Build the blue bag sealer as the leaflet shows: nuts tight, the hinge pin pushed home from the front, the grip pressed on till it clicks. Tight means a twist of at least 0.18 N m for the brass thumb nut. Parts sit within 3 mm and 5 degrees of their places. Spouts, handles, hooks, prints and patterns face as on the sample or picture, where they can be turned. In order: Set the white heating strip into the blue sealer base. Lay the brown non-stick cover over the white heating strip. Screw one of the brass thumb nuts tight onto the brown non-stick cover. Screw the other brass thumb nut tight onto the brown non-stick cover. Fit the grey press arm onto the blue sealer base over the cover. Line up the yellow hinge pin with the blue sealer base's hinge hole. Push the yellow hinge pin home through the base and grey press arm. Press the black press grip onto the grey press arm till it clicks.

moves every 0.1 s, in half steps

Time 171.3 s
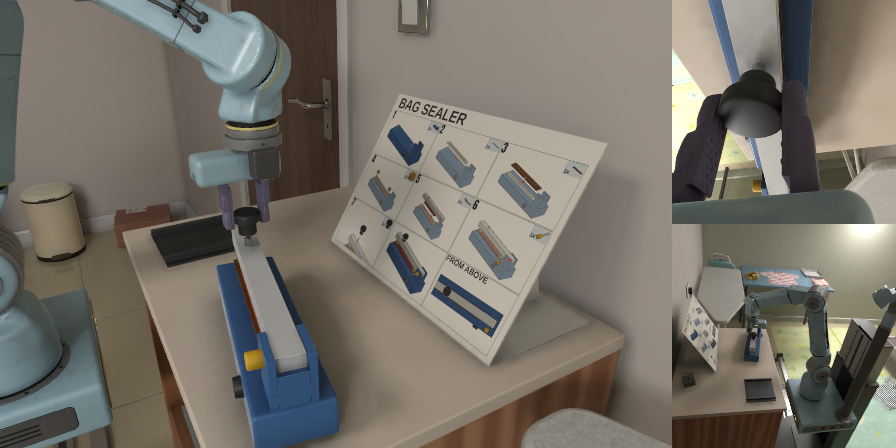C524 R471568405500600500588500547035e396487416

R498522500
R500522500
R500514500
hold
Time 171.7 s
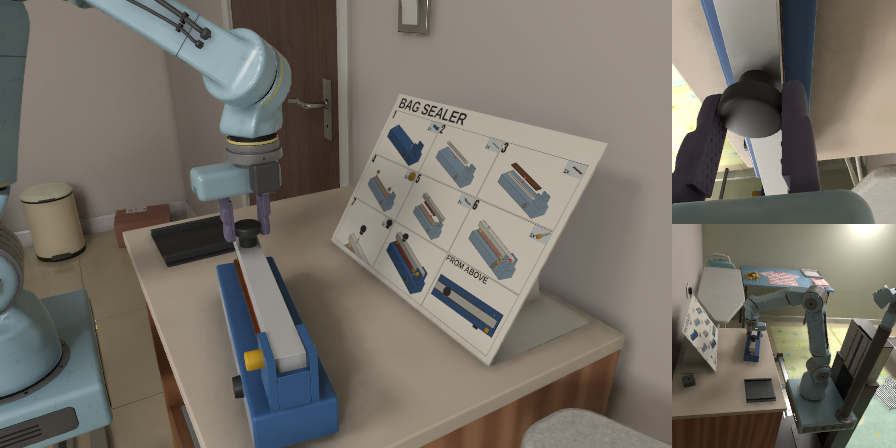C524 R471572405500600500588500547035e398487416

hold
R500510500
R500514500
R500520500
R500524500
R500526500
hold
R500518500
R500512500
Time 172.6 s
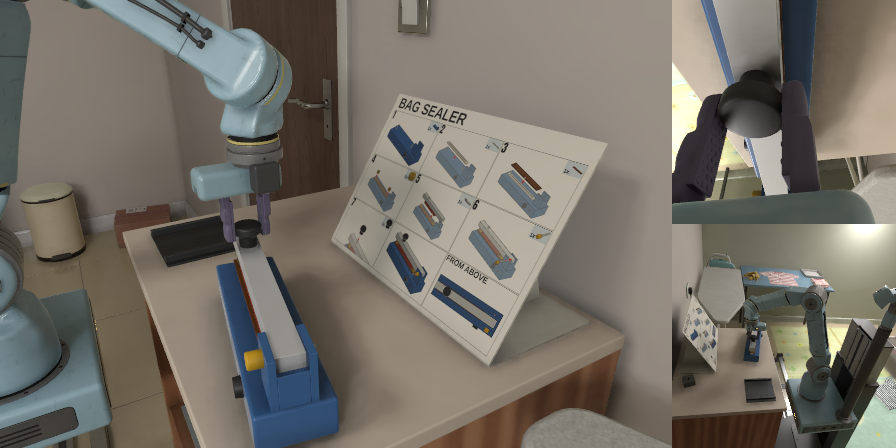C524 R471572405500600500588501547035e398487417

R500506500
R500502500
R500500500
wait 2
R500508500
R500514500
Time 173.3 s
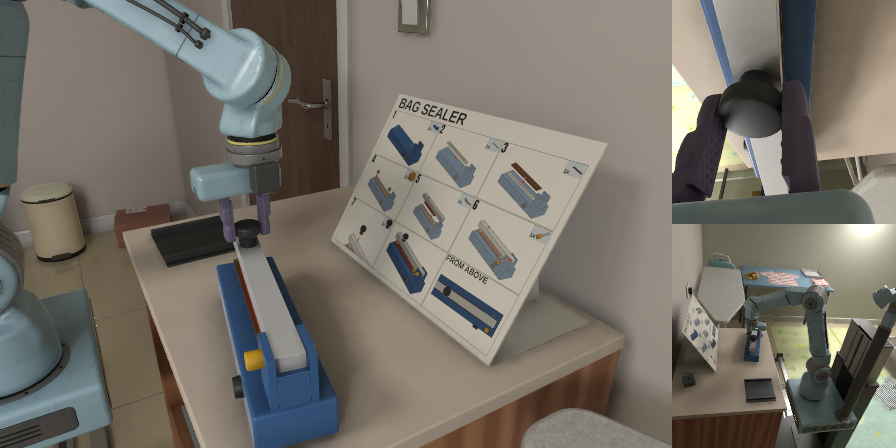C524 R471572405500600500588500547035e398487416

R500522500
R500530500
R500536500
R500542500
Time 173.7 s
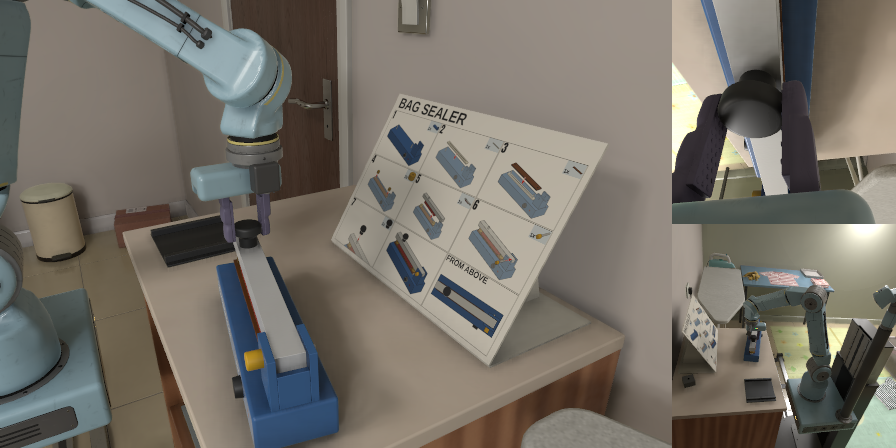C524 R471572405500600499588501547035e398487417

R500544500
R500540500
R500530500
R500516500
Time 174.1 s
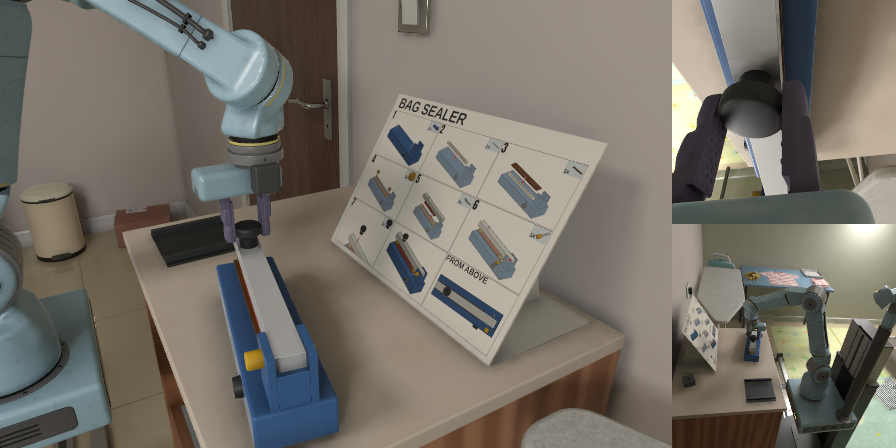C524 R471572405499600499588501547035e398487417

R500506500
R500500500
R500498500
hold
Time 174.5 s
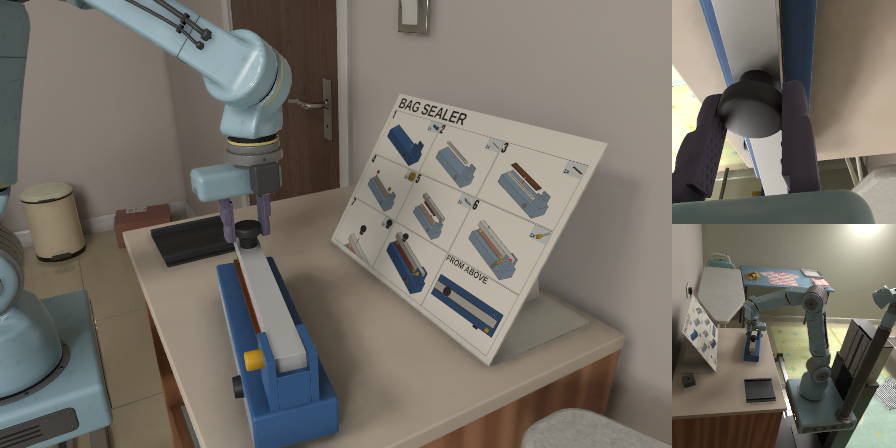C524 R471572405500600500588500547035e398487416

hold
R498498500
hold
R498498500
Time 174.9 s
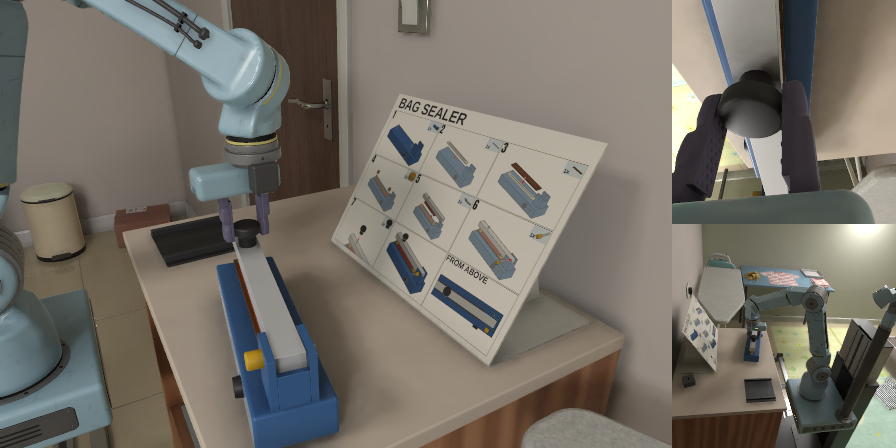C524 R471572405500600500588500547035e397487416

hold
hold
R500500500500500500511
hold
hold
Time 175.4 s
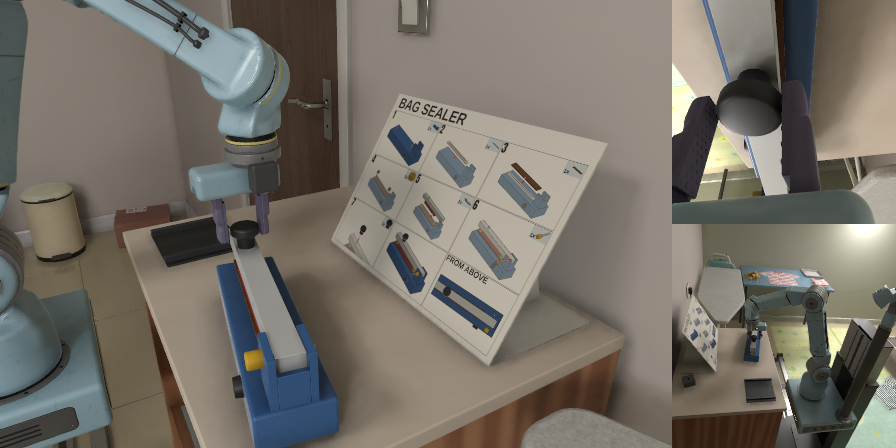C524 R470572405500600500588500547047e397487416

hold
hold
R502502500
hold
R502500502
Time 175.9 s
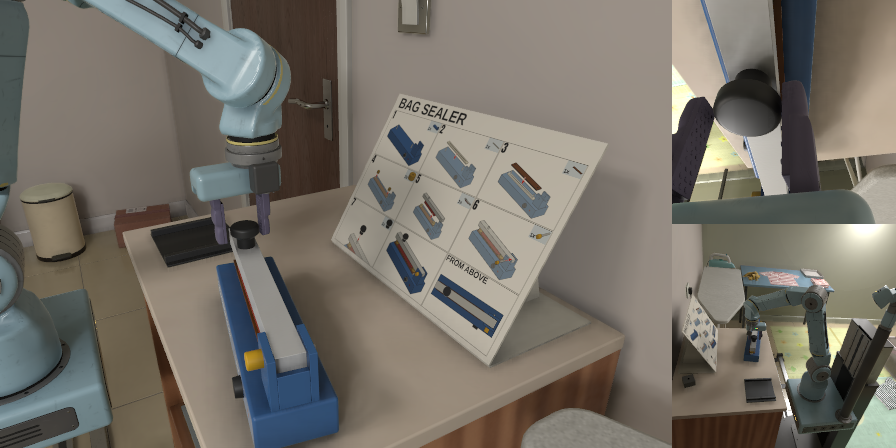C524 R471572405500600500588500547046e397487416

hold
hold
hold
R500484500
R500466500
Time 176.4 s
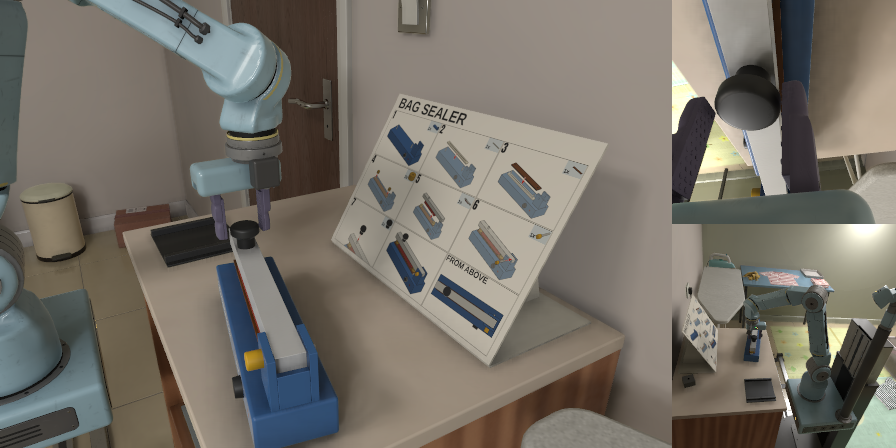C524 R471569405500600500588500547046e397487416

R492450503
R483440511
R470436522
R464440528
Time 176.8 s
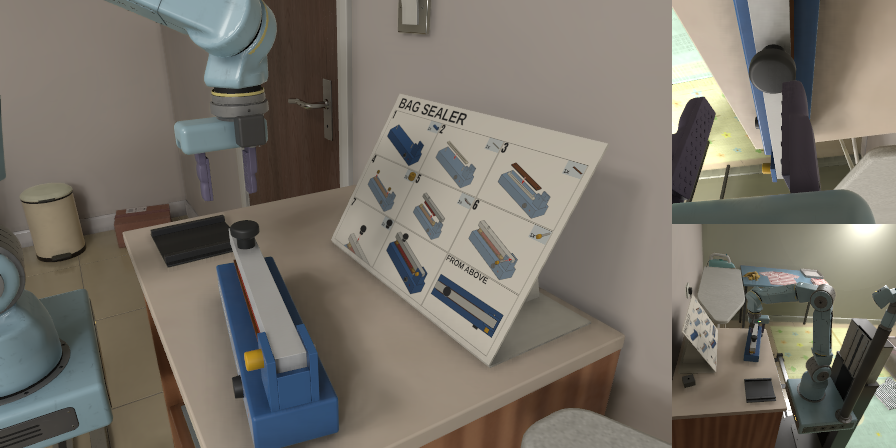C524 R466556409500600500588500547046e389485413

R466452524
R477468516
R489486509
R496496504
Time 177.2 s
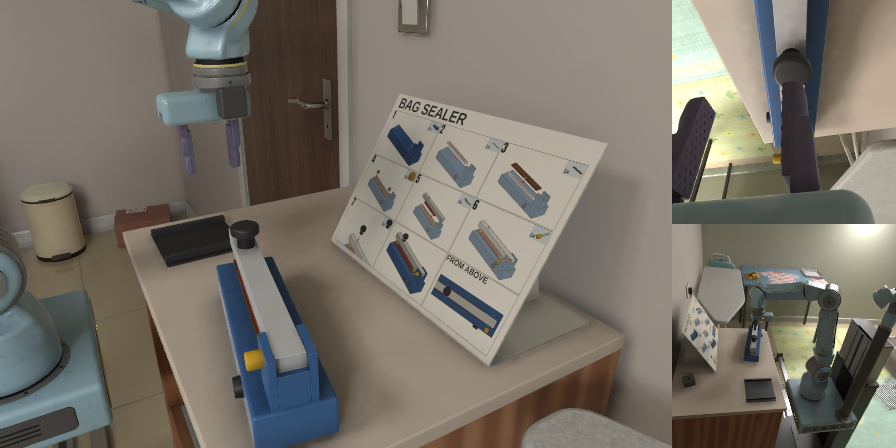C524 R462551412500600500588500547046e382484409

hold
hold
R506514500500504500500
R514532501500508500500
R524552502500514500500
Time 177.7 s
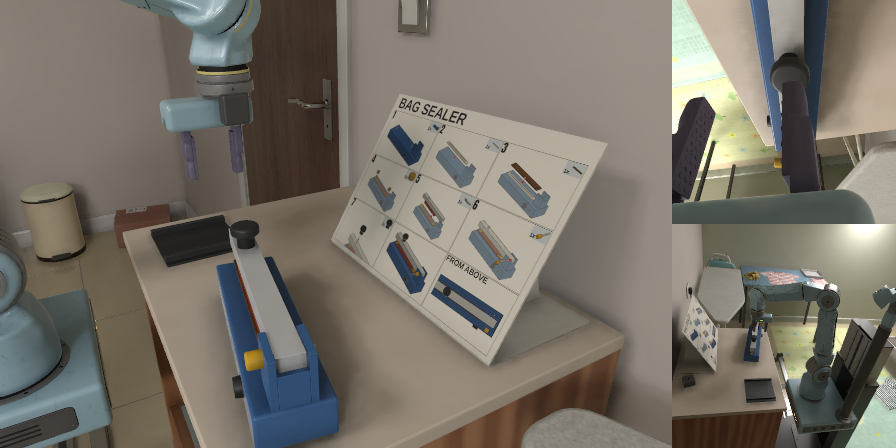C524 R463554412500600500590500544046e384484410

R528568502500516500500
R528574504500518500500
R526572504500516500500
R518564501498510500500
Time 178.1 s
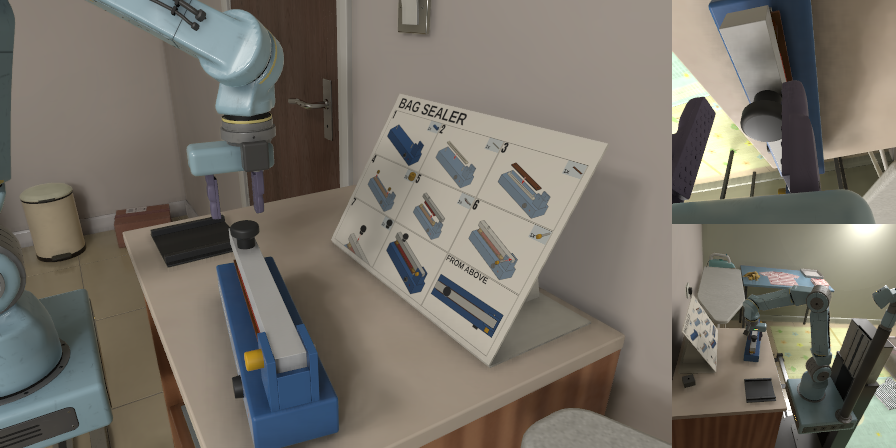C524 R469569412500600501594500533046e394486416

R510556501
R506540502500502500500
R506528502
R506514502
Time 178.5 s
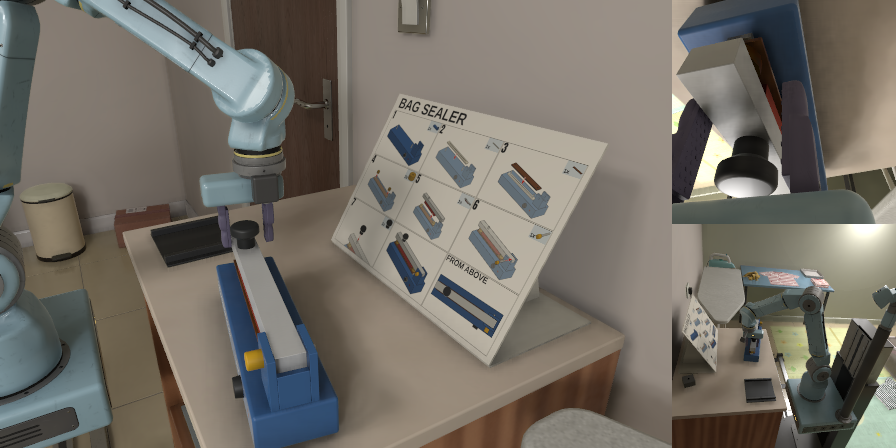C524 R471579413500600500595500530046e400488420

R506504502
hold
R502498500
R496490498
